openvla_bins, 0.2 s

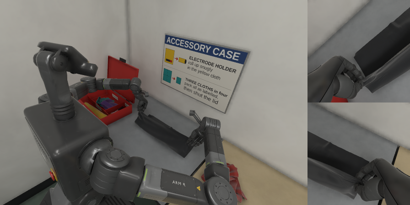R 203 224 863, -54 72 44, 55 -9 83, 0, tips 16 46 122, 22 57 125, 4 54 124, -13 51 122, -28 53 110. L -99 64 1079, -31 90 30, -65 3 -76, 0, tips 15 -48 121, 21 -57 125, 4 -56 124, -13 -53 122, -27 -55 109. Base. Camera 1559, 5 -83 -55

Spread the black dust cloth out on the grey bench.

138 127 142 115 123 129 0 128 128 128 128 128 128 128 128 128 128 128 128 128 128 128 138 127 141 120 123 135 0 128 128 128 128 128 128 128 128 128 128 128 128 128 128 128 128 128 128
